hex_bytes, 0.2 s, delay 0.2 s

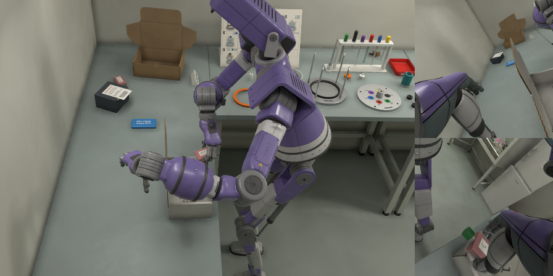R 53 1207 1256, -24 97 4, 43 14 -89, 42, tips 15 18 124, 21 75 125, 4 75 125, -13 74 122. L -174 1075 1001, -9 98 16, 51 18 -84, 96, tips 15 12 123, 21 -104 125, 4 -106 125, -13 -107 122. Base. Camera 2137, 3 67 74, 100 -4 0

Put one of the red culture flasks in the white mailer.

64F9648167EE79398BB77800800800800800800800800800800800800800800800800800800000800800800800800800800800800800800800800800800
